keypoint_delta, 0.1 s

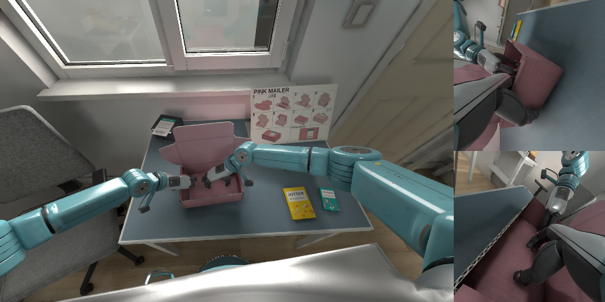R -37 638 305, 0 100 1, -100 0 -6, 58, tips 15 10 124, 21 83 125, 4 83 125. L -176 634 309, -7 90 44, -99 -1 -14, 17, tips 15 -35 122, 21 -67 125, 4 -66 124. Base. Camera 655, 0 80 60, 100 0 0

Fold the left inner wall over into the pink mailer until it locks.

R502513498503497498512502498t499501500i499499501m501500501 L499501500515500502482500498t502482494i499515496m500508498 B500500500
